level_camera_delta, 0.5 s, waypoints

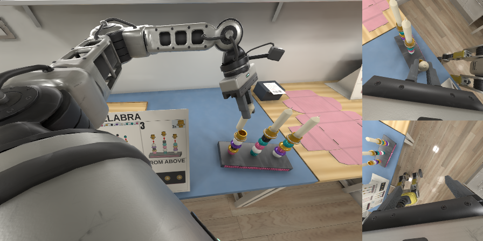R 437 -7 -76, 0 100 0, 72 0 -70, 110. L 197 264 274, 43 82 -38, -67 0 -74, 20. Base. Head 44 48. Camera 516, 0 74 67, 100 0 0

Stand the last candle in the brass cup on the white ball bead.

R500500500 L512525490500500500490 B500500500 E500500
